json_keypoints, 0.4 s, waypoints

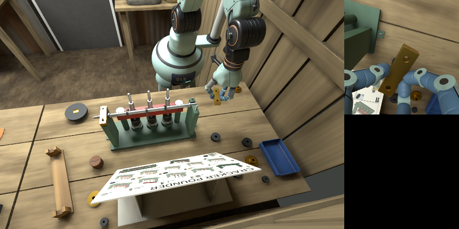R 384 43 207, 0 2 -100, 26 97 2, 13, tips 0 -25 146, 6 7 143, -5 7 144. Base. Camera 756 -238 685, -55 14 -82, 19 98 4
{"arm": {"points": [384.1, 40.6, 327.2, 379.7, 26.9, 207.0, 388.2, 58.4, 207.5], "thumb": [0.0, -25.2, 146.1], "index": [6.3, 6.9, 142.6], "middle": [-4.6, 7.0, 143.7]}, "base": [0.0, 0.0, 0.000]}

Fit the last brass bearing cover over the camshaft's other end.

{"arm": {"points": [397.8, -40.6, 368.5, 397.3, -49.7, 248.5, 397.4, -29.7, 248.6], "thumb": [0.0, -3.1, 135.9], "index": [-9.1, -5.2, 130.3], "middle": [13.9, -7.3, 127.9]}}
